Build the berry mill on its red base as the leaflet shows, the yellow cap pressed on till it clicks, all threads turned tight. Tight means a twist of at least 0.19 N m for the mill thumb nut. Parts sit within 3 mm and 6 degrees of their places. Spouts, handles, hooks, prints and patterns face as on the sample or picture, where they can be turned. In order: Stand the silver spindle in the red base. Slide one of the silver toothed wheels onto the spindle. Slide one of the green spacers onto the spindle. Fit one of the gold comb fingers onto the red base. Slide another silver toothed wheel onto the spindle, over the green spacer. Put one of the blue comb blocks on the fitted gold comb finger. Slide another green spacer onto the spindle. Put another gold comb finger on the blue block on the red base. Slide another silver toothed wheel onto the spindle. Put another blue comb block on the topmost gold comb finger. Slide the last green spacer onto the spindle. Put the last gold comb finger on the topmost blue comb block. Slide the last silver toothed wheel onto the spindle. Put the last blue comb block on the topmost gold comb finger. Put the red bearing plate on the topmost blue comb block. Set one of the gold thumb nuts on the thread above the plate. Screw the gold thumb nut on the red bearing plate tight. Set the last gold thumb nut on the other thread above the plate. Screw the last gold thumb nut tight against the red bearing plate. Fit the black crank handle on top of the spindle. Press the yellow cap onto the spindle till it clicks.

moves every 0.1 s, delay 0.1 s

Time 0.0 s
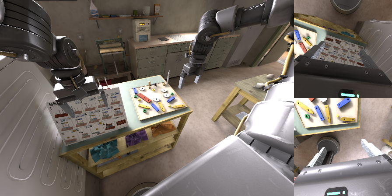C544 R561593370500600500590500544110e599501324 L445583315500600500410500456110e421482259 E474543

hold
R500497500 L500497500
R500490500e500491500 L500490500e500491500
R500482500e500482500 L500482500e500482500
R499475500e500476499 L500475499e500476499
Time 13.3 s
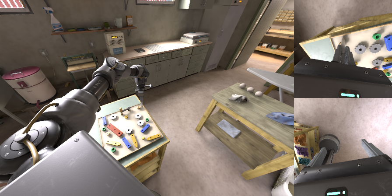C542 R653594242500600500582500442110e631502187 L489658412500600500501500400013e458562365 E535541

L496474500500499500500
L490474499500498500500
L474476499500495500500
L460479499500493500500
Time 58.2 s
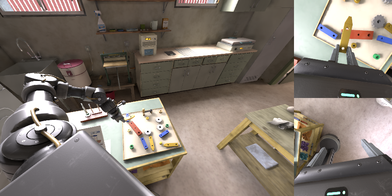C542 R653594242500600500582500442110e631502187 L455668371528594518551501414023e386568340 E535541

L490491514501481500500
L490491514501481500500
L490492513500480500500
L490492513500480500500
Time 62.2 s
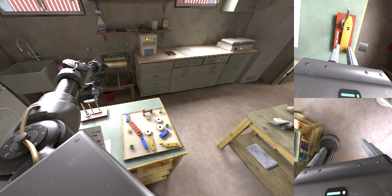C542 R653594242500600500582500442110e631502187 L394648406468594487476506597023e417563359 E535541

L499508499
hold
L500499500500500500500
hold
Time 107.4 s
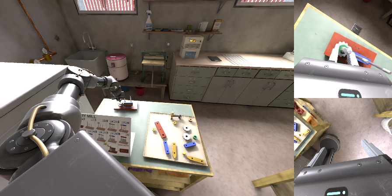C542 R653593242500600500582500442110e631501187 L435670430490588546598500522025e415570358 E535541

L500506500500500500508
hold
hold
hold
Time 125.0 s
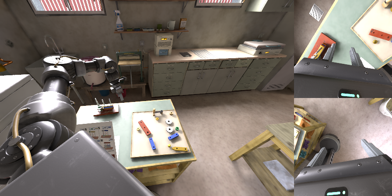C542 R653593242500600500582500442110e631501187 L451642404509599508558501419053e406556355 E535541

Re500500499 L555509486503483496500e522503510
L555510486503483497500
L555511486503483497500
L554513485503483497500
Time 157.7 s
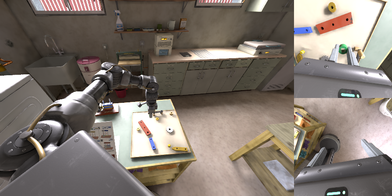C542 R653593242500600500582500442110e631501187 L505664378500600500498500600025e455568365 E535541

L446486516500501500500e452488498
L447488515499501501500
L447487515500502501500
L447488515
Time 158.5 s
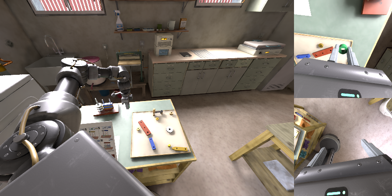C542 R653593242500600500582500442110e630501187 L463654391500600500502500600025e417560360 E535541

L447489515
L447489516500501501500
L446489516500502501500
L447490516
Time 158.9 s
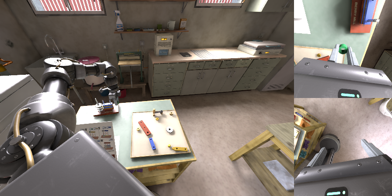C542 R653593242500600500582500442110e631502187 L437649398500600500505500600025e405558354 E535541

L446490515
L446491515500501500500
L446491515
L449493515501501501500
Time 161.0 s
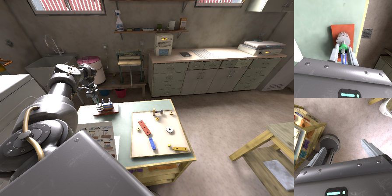C542 R653593242500600500582500442110e631501187 L391658412500600500508500600025e407567355 E535541

L500508500
hold
hold
hold
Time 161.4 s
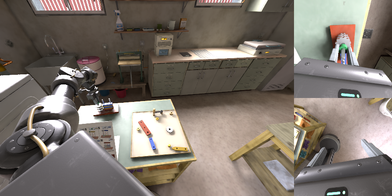C542 R653593242500600500582500442110e630501187 L391662412500600500508500600025e408569355 E535541

L500505500
L500512500
L500514500
L500511500500500500510
L500506500500500500508
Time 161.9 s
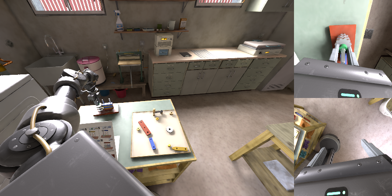C542 R653593242500600500582500442110e630501187 L391666412500600500508500600025e410573355 E535541

hold
hold
hold
hold
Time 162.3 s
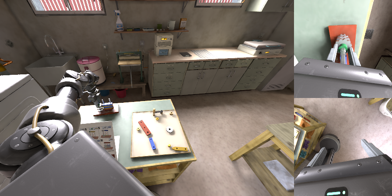C542 R653593242500600500582500442110e631501187 L391668412500600500508500600033e411574356 E535541

L500489500
L500478500
L500468499
L503463497
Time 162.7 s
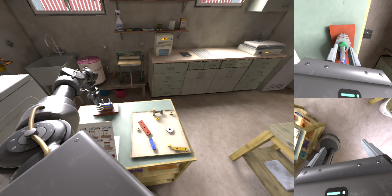C542 R653593242500600500582500442110e631501187 L391662412500600500508500600033e409570355 E535541

L514466491
L527473485
L538482479
L545489475
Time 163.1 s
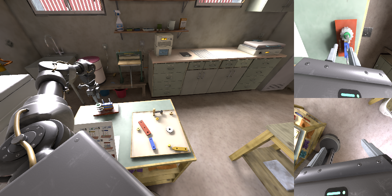C542 R653593242500600500582500442110e631501187 L399649408499600500508500600033e399560351 E535541

L549495473e485494491
L551498473e494495496
L551501472
L551503472499500499496
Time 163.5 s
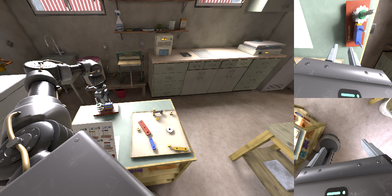C542 R653593242500600500582500442110e631501187 L419647396499600501508499600033e392557346 E535541

L551505472
L550506472
L551506472
L551507472e523498515
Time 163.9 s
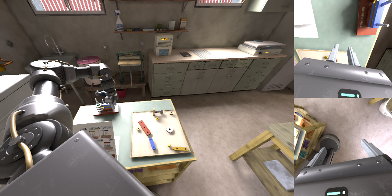C542 R653593242500600500582500442110e631501187 L438648386499600501508499600029e396558349 E535541

L551508473
L550508473
L549508473
L549508473
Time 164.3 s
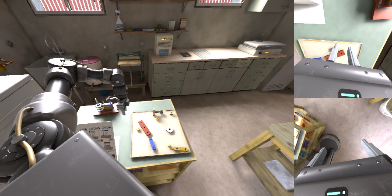C542 R653593242500600500582500442110e631501187 L461652373499600500508500600029e407558355 E535541

L549509473e542503516
L549509473
L549509473
L549509473500500500500
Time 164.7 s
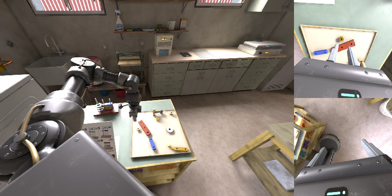C542 R653593242500600500582500442110e631501187 L482656362500600500508500600029e425560362 E535541

L549510474
L549510474e554508504
L549511473
L549511473
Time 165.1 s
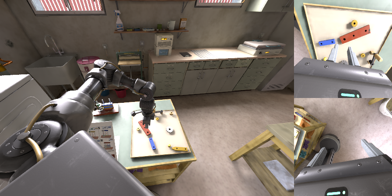C542 R653593242500600500582500442110e631501187 L503659350499600500508500600029e448564365 E535541

L549511473
L548512474
L549513473e552512486
L548514473e553510482
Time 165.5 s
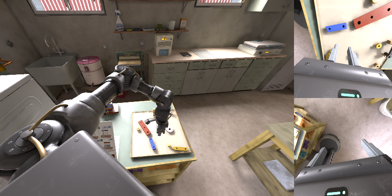C542 R653593242500600500582500442110e630501187 L524664339499600500508500600029e471570362 E535541

L548514474
L546514475
L541514478
L533513482
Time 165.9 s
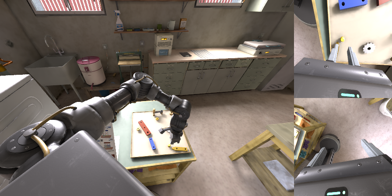C542 R653593242500600500582500442110e630501187 L543671328499600500508500600029e493575353 E535541

L523511487
L514509492
L507506496
hold
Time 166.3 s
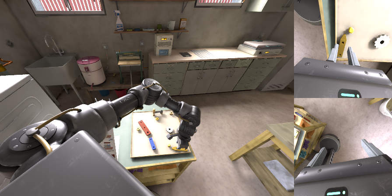C542 R653593242500600500582500442110e630501187 L552676323499600500508500600029e503580346 E535541

hold
hold
L499508500
L499516500500499499500
L499521500
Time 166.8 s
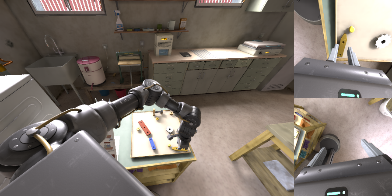C542 R653593242500600500582500442110e631501187 L552677323500600500508500600029e504581345 E535541

L500521500
L500517500
L500512500
L500506500
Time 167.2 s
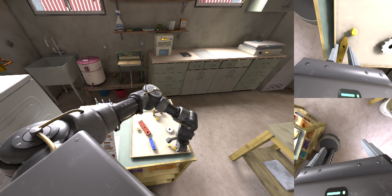C542 R653593242500600500582500442110e631501187 L552685323500600500507500600029e503587343 E535541

hold
hold
L500500500501500500471
hold
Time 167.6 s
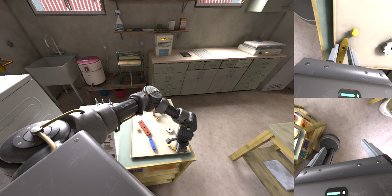C542 R653593242500600500582500442110e631501187 L552687323500600500507500600029e503588343 E535541

L500500500
hold
hold
hold
L499491500e501491503
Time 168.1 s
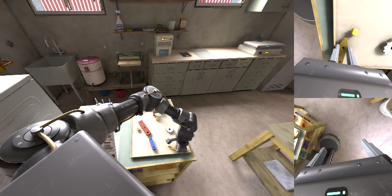C542 R653593242500600500582500442110e630501187 L552687323500600501507499600023e504588343 E535541

L497483501
L490478507
L479479512499499500500
L467479520
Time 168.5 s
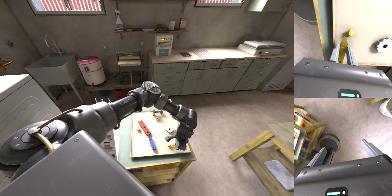C542 R653593242500600500582500442110e630501187 L549680325500600501507499600023e502583346 E535541

L459482525499498500500
L454484528e455484525
L454484528499498500500
L454485527499498500500
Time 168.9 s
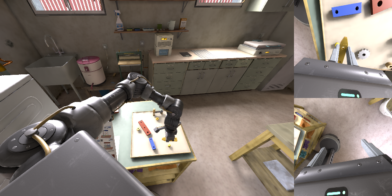C542 R653593242500600500582500442110e631501187 L532673335500600500505500600023e486577356 E535541

L454486528499497501500
L453487528
L453487529500498500500e449485509
L453488528500497500500e448485506
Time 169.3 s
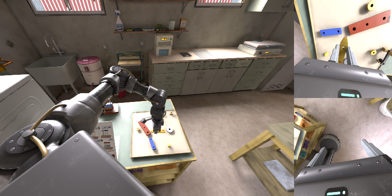C542 R653593242500600500582500442110e630501187 L513667347500600499501501600023e464572363 E535541

L454488527499497500500e450488502
L453488528499497500500e448489499
L453488528e450489496
L454489528500498500500e454489494
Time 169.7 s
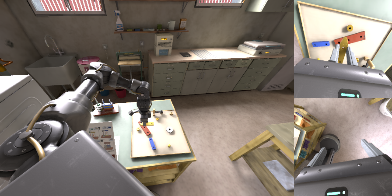C542 R653593242500600500582500442110e631501187 L493663359500600498497502600023e442567365 E535541

L454489529500497500500e457490492
L453490528499497500500e460491491
L453489528499497500500
L453490528500497500500
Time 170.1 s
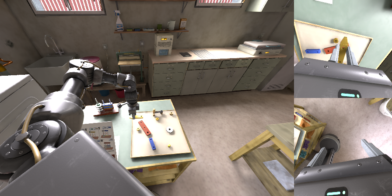C542 R653593242500600500582500442110e631501187 L473658371500600497494503600023e423562361 E535541

L454490528500497500500
L453490528
L453490528500498500500
Re500500499 L453490529500497500500e483494491
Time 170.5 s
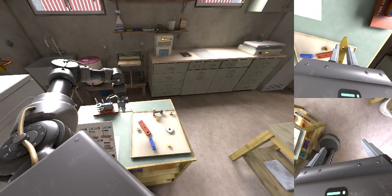C542 R653593242500600500582500442110e631501187 L454654383501600496490504599023e409560356 E535541

L453490529499497501500
L453491528499497501500
L453492528
L452493529500498500500
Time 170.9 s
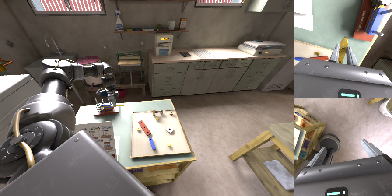C542 R653593242500600500582500442110e631501187 L434651396501600494486506599023e403558353 E535541

L453493529500498500500
L455494528500498500500
L457496526500498501500
L464499522500498501500
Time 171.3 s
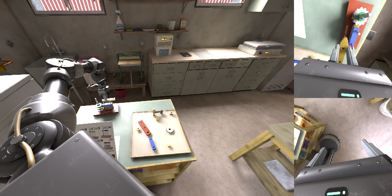C542 R653593242500600500582500442110e631501187 L414648408502600494483506598023e405559354 E535541

L472501518e530508513
L484505511e523509509
L493508505e513510504
L498507501e505506501
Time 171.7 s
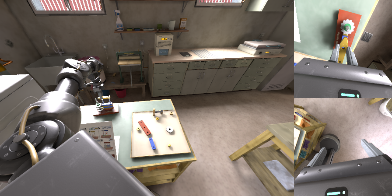C542 R653593242500600500582500442110e630501187 L404649414501600494482506598023e416562359 E535541

Le501502500
hold
hold
hold
L500500499
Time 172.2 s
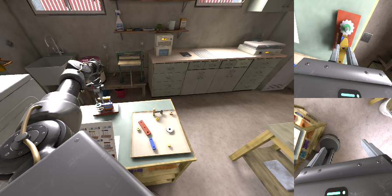C542 R653593242500600500582500442110e630501187 L404651414501600494482506598023e417563359 E535541

hold
L499501500
L500501500
L500503500
